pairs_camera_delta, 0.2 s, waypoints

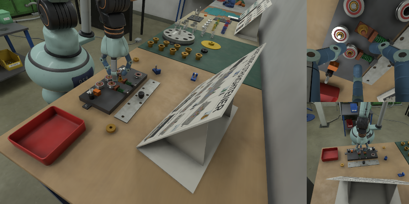R -142 -107 600, -12 71 69, 89 39 -25, 45, tips 0 -31 147, 26 15 147, -26 15 146. Base. Camera 423, 12 -72 -68

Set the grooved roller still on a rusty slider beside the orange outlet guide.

position x=-16 y=+17 z=-2 rotation rx=-0.3 ry=-0.4 rz=+0.3 grip=+1 thumb thumb_x=+0 thumb_y=+0 thumb_z=+0 index index_x=+0 index_y=+0 index_z=+0 middle middle_x=+0 middle_y=+0 middle_z=+0 | base forward=+0 left=+0 turn_left=+0.0
